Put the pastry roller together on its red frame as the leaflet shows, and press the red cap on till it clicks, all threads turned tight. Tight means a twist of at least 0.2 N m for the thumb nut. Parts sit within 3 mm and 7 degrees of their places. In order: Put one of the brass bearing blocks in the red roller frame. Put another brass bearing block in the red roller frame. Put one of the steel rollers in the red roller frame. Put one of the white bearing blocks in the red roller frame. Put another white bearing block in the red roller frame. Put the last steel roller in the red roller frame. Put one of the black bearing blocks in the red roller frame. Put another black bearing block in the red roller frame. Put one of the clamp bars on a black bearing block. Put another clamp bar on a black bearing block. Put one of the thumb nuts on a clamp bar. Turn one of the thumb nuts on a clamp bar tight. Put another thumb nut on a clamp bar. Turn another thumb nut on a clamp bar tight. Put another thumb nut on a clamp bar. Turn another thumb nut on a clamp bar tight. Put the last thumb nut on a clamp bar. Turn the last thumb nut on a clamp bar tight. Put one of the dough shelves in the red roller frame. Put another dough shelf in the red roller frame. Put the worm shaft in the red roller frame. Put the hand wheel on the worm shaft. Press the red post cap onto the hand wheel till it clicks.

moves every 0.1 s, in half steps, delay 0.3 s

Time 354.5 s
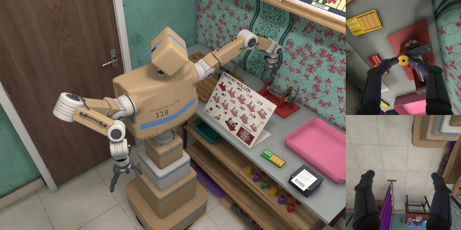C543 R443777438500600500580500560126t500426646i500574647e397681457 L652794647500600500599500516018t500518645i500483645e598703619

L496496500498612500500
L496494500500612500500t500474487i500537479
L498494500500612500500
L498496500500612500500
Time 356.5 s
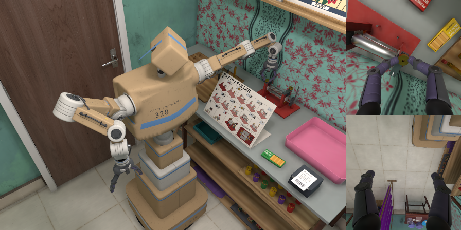C543 R443777438500600500580500560126t500426646i500574647e397681457 L652794647500600500408500538018t500518645i500483645e600723626

hold
hold
L496494498
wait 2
L496494498500498500500t500487495i500520492
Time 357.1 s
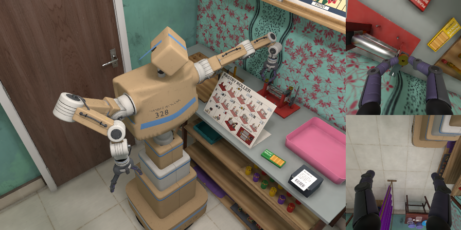C543 R443777438500600500580500560126t500426646i500574647e397681457 L652794647500600500408500538018t500518645i500483645e600723626

L496494498500492500500t500499500i500501500
L496494500500464500500t500502500i500498500
L496494500500434500500t500503500i500497500e507480483
L496496500500410500500t500502499
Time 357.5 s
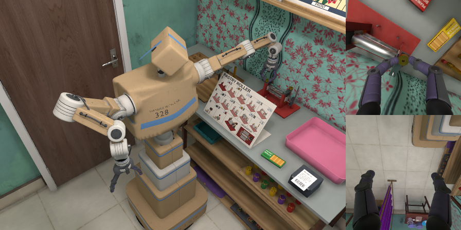C543 R443777438500600500580500560126t500426646i500574647e397681457 L652794646500600500407500536020t500519645i500482646e600723625

L496496500500394500500
L496496502500390500500
L496496502500388500500
L496496500500388498500
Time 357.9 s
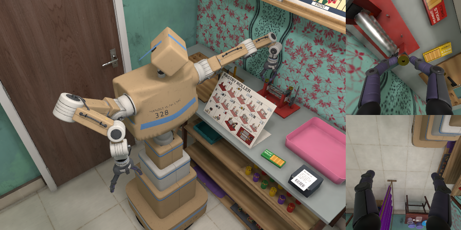C543 R443777438500600500580500560126t500426646i500574647e397682457 L652794646499600500401500485026t500522645i500479646e601719622

L496496500502390500500
L496496500502388500500
L498496500502390500500
L498496502500390498500i500501499
